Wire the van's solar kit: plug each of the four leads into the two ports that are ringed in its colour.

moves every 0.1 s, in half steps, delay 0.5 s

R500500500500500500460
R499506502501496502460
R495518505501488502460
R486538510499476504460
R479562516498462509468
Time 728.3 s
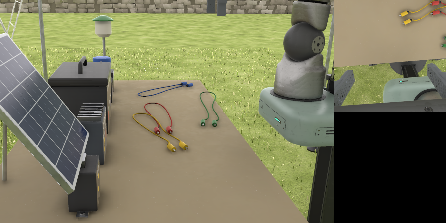C518 R531514492500600500490500600110e606440540

R474578519495450512500
R471588522493442512500
R469594523493438512500
R469594523493438512500
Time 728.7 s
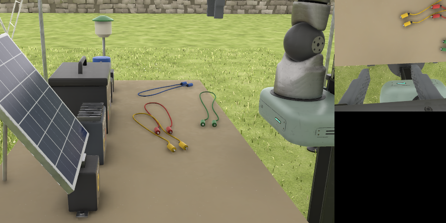C518 R529518493498600500480500598033e606440540

R471594524490440511500
R469594525489440511500
R469592523488438509500
R471588522489440507500
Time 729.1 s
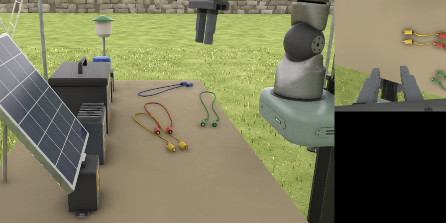C518 R523538498491599493442501581030e601440539

R471588522487442506500e396526498
R471590522486440504500e384536516
R471592524486438504500e377548528
R473592522486438502500e377558535
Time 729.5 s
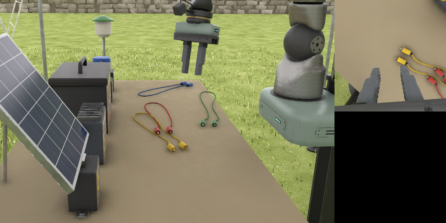C518 R516558503490597480411501546030e588442534

R473586522485442500500e386566538
R474580519487446499500
R479564516492458500500
R487542512494472500500
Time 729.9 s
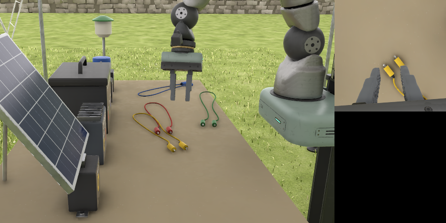C518 R510579508500595468400501503030e562450536

R496522507498484499500
hold
R499500498
hold
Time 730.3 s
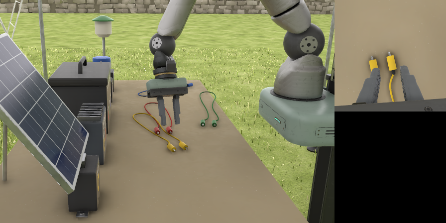C518 R504596512515591462407500464030e540464543

hold
R503512495
R506524490
R508536483
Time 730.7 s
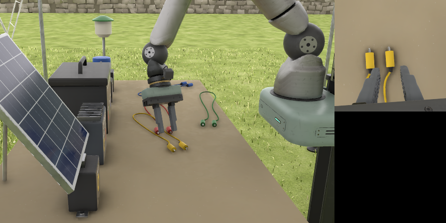C518 R503599513518591462409500458030e537467544

R509540481
R509536485
R504526491
R501514496
hold
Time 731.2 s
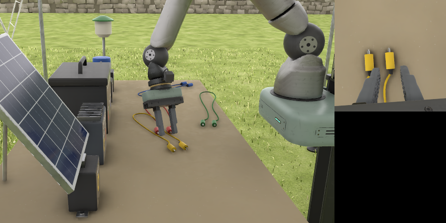C518 R504603512518591462409500458030e534470544

hold
R500498500498500501470
hold
hold
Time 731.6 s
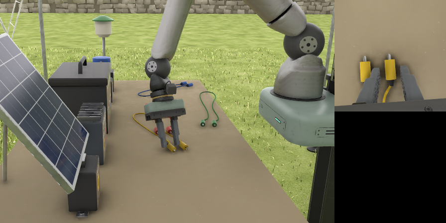C518 R506610509518591462409500458030e531474544

hold
hold
hold
R500486500
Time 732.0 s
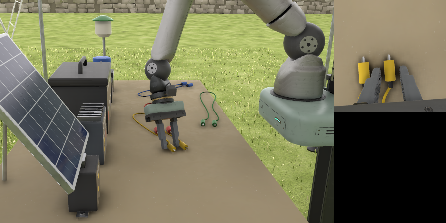C518 R506610509518590461409500458015e531474545

R498470499500506500500
R490456494500524500500
R482450488500542500500e539460490
R475460484500554500500
R472474480500560500500
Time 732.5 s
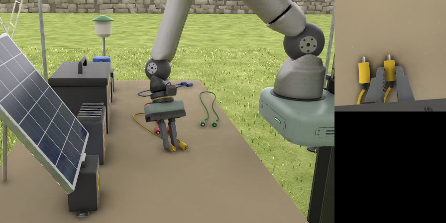C518 R506609509518590461409500458015e531474545

R470482481500562500500
R473484482500562500500
R471486483500562500500
R473490482500562500500
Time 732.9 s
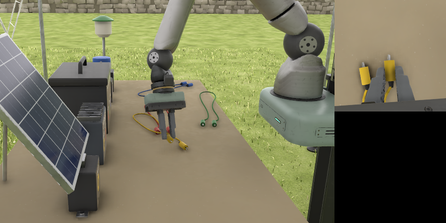C518 R503600507508591458402500479015e539466543

R472492480500562500500
R473496482500564500500
R473498482500562500500
R471498483500562500500
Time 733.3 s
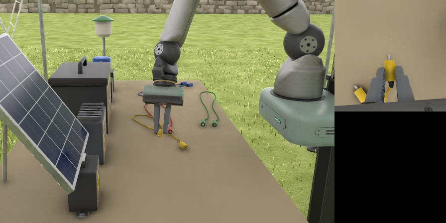C518 R496596503489591459404500527015e543462543

R469500483500562500500
R468504482501562502500
R468512482501560502500e467532478
R467520484500554500500
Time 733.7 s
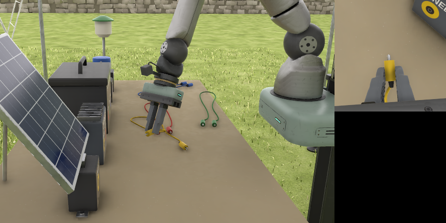C518 R490595499471591470428500569015e542464547

R472524489500536500500
R480524493500516500500
R489516499
hold
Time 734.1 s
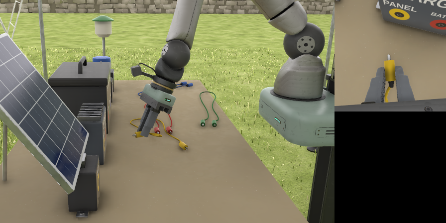C518 R484595494460591486468500595015e535470546

R500500500501500502500
hold
hold
R489500499
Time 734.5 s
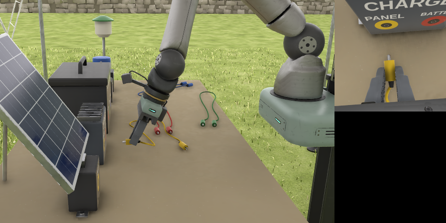C518 R478600492458591496490500600015e530475543

R477500498
R462502496
R453500494
R457500495
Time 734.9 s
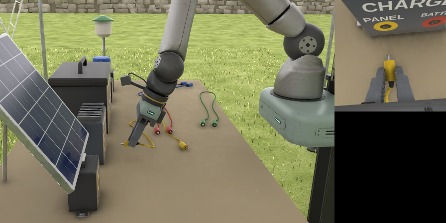C518 R478601492458590496490500600015e530475543

R468500496
R472498497
R475496498
R470496497499500502500
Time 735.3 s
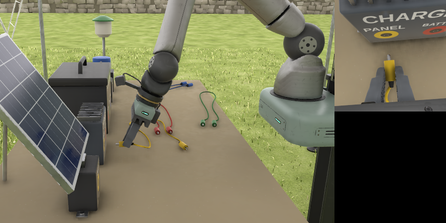C518 R472601492458591496490500600015e528478542

R472496497
R475496498
hold
R479496499
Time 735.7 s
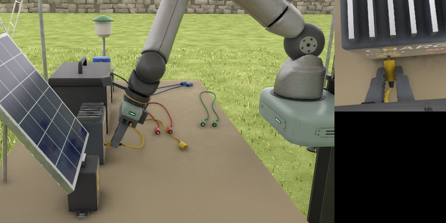C518 R466601491459591496490500600015e526480542

R484498500
R490500501e499502502
R494500502499500504500
hold
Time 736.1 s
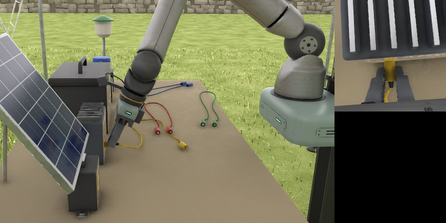C518 R465601491460591496490500599015e525481543

R496500501
hold
hold
R496500501501500502515
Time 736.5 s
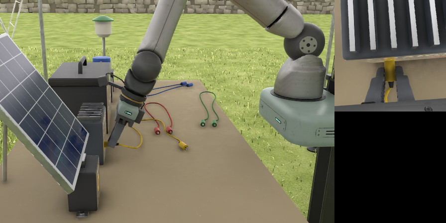C518 R465601491459591496490500599015e526481543

hold
hold
R500500500
R502492501
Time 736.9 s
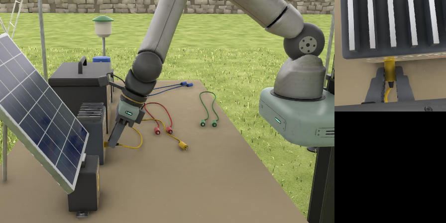C518 R465601491458591495490500599015e526481543

R511480501
R524468504500490500500
R536460511499470502500
R542464518498454507500
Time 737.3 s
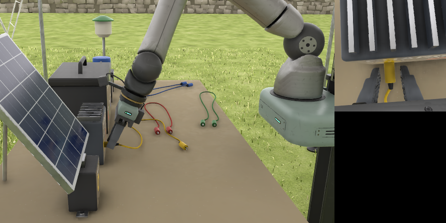C518 R464601491458591496490500599030e526481543

R543480522498444507500
R539492521498438507500
R537494523496436507500e527480540
R537494521495438505500
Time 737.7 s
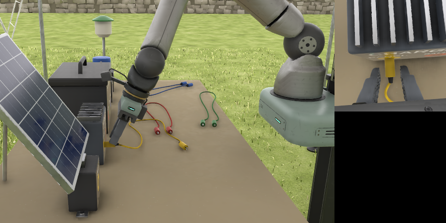C518 R468596492458590493483500599030e531474546

R536496519495444503500
R538498517497446503500
R544502526498442501500
R546504527500438500500
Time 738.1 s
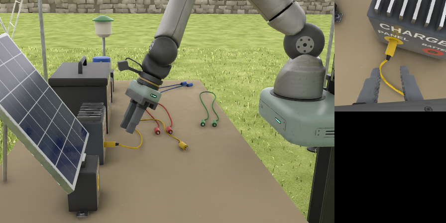C518 R477591496460588473443500582030e538468555

R551508530502438499500
R556514533503438497500
R561518534506436498500e492506494
R561522536508438500500e492506492
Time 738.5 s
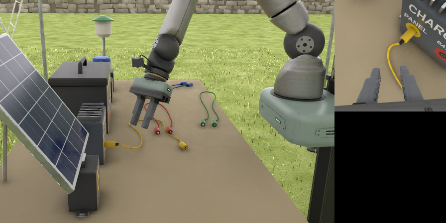C518 R485590501474585455413500550030e543463552

R561524536511442501500e494504491
R557524535511446501500e496502491
R542518524509460502500e496502491
R525512516504478501500e498500494
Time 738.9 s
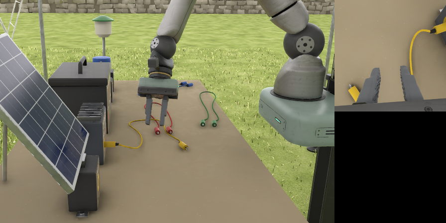C518 R497592508498586450400500503030e542464552

R512506507502490501500
hold
hold
hold
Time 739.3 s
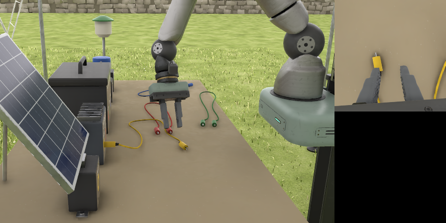C518 R510597516517590459408500461030e541465550

R501506498500502500500
R504516493500504500500
R507528488499504498500
R508536483500504500500
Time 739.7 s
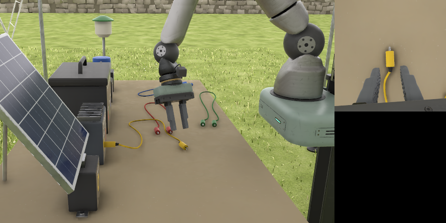C518 R512599517519591462411500455030e541465550

R508534483500504500500
R507530488
R504524491
R502516493
